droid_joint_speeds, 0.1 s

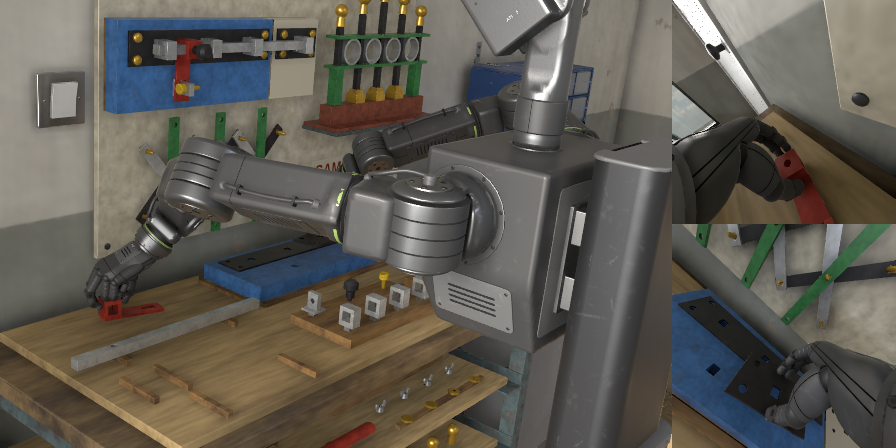R joints 106 48 -124 99 61 -45 67, 601 -240 104, 1 0 -100, 100 0 1, 42, tips 10 13 104, 21 65 105, 6 69 105, -8 36 48, -18 35 43. L joints 92 16 -122 61 66 -74 136, 678 200 47, 26 -5 -97, -26 -97 -2, 35, tips 13 -15 105, 20 -63 106, 5 -61 106, -9 -33 56, -18 -33 50. Torso joints 703. Base. Camera -448 1020 636, 60 -74 -30, -76 -65 9

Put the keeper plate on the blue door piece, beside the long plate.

[0.00, 0.00, 0.00, 0.00, 0.00, 0.00, 0.00, 0.66, 0.000, 0.000, 0.000, 0.000, 0.000, 0.000, 0.000, 0.000, 0.000, 0.000, 0.000, 0.000, 0.000, 0.000, 0.000, 0.00, -0.01, 0.01, -0.02, 0.01, -0.02, -0.04, 0.68, 0.000, -0.012, 0.000, 0.000, 0.022, 0.000, 0.000, 0.020, 0.000, 0.000, 0.000, 0.000, 0.000, 0.000, 0.000, 0.000, 0.000, 0.000, 0.00]
